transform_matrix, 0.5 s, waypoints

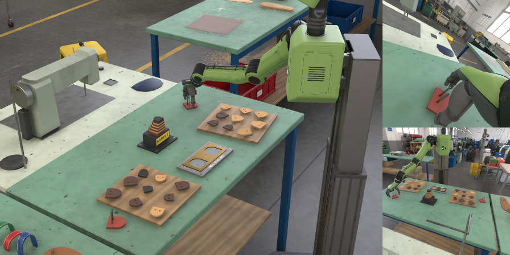R 535 -576 31, 0 -2 -100, 43 -90 2, 73, tips 15 3 124, 24 91 125, 6 91 125, -10 40 66. Base. Camera 307 1876 1283, 8 -87 -49, -100 -9 -1
matrix: 0.904 0.428 0.000 0.535 0.428 -0.903 -0.025 -0.576 -0.010 0.023 -1.000 0.031; gripper: 0.073; thumb: 0.015 0.003 0.124; index: 0.024 0.091 0.125; middle: 0.006 0.091 0.125; ring: -0.010 0.040 0.066
base: 0.000 0.000 0.000

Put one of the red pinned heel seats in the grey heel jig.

matrix: 0.900 0.435 0.021 0.535 0.436 -0.900 -0.010 -0.574 0.015 0.018 -1.000 0.010
